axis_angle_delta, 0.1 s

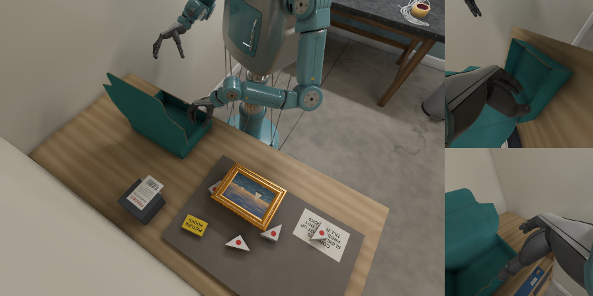R 426 -108 232, 47 63 -62, 79 -61 -2, 96, tips 15 -12 123, 21 106 124, 4 106 125. L 467 187 110, 46 20 -87, -38 92 1, 36, tips 15 -21 124, 21 -72 125, 4 -72 126. Base. Camera 726 764 922, -28 -44 -85, -83 56 -1

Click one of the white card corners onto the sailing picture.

right position: 0.0 0.0 0.0
left position: 0.3 0.1 -0.5; rotation: -0.78 0.62 0.11 0.2; gripper: 3.6; thumb: 0.0 0.0 0.0; index: 0.0 0.0 0.0; middle: 0.0 0.1 -0.1
